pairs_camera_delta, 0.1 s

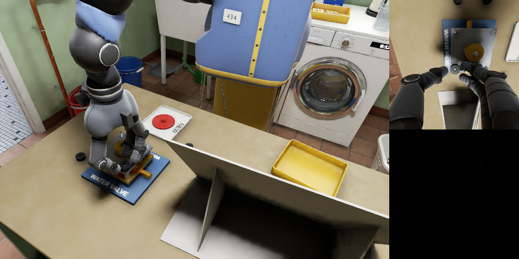R -162 68 591, -2 75 66, 53 -55 64, 25, tips 0 -25 177, 15 23 177, -15 23 178. Camera 552, 3 -75 -66

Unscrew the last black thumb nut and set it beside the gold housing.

position x=-1 y=+0 z=+0 rotation rx=-0.8 ry=+18.0 rz=+16.1 grip=+1 thumb thumb_x=+0 thumb_y=+0 thumb_z=+0 index index_x=+0 index_y=-1 index_z=+0 middle middle_x=+0 middle_y=+0 middle_z=+0
